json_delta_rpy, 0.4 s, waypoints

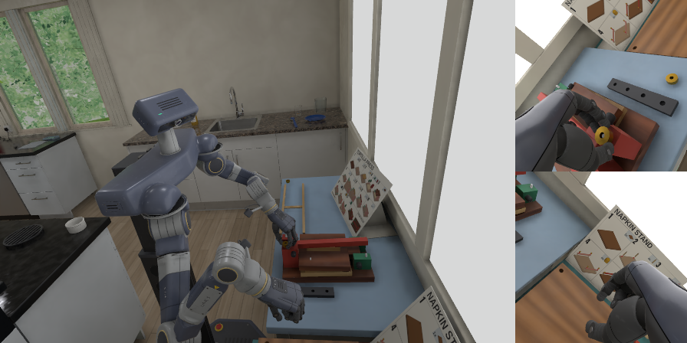R 414 -359 242, 0 0 -100, 99 17 0, 18, tips 15 24 125, 16 69 125, 7 44 74, -10 40 66, -22 39 59. L 376 34 138, 0 -1 -100, -88 47 0, 19, tips 15 -32 124, 24 -66 125, 6 -67 125, -10 -40 64, -21 -39 57. Base. Camera 487 -846 887, -18 88 -43, 98 13 -13

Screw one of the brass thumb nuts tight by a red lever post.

{"right": {"position": {"x": 0.1, "y": -0.2, "z": -0.1}, "grip": 0.18, "thumb": {"thumb_x": 0.2, "thumb_y": -0.8, "thumb_z": 0.0}, "index": {"index_x": 0.0, "index_y": -0.2, "index_z": 0.0}, "middle": {"middle_x": 0.0, "middle_y": 0.1, "middle_z": 0.1}, "ring": {"ring_x": 0.0, "ring_y": -0.1, "ring_z": 0.0}, "little": {"little_x": 0.2, "little_y": 0.0, "little_z": 0.0}}, "left": {"position": {"x": 1.2, "y": 1.8, "z": 0.2}, "rotation": {"roll": 0.5, "pitch": -0.1, "yaw": -18.8}, "grip": 0.04, "thumb": {"thumb_x": 0.3, "thumb_y": -4.3, "thumb_z": -1.2}, "index": {"index_x": -0.6, "index_y": 4.2, "index_z": -0.8}, "middle": {"middle_x": -0.3, "middle_y": 5.1, "middle_z": -1.9}, "ring": {"ring_x": 0.0, "ring_y": -0.4, "ring_z": -4.3}, "little": {"little_x": 0.7, "little_y": -1.4, "little_z": -3.0}}, "base": {"forward": 0.0, "left": 0.1, "turn_left": 0.0}}
